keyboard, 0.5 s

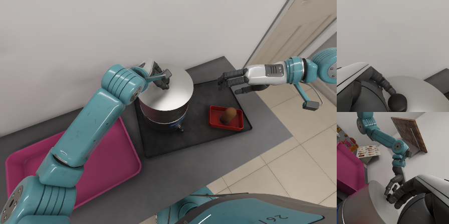R 200 382 271, -42 88 20, -90 -43 -1, 54, tips 15 12 124, 21 81 126, 4 81 125. L -5 423 333, 53 83 17, 30 0 -96, 26, tips 15 -19 124, 15 -75 125, 7 -44 69. Base. Camera 707, 2 90 44, 100 -2 0

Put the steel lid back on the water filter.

R> x1 L> a25 r62 s26 z14 thumb 0 8 0 index 0 -7 0 middle 0 0 3
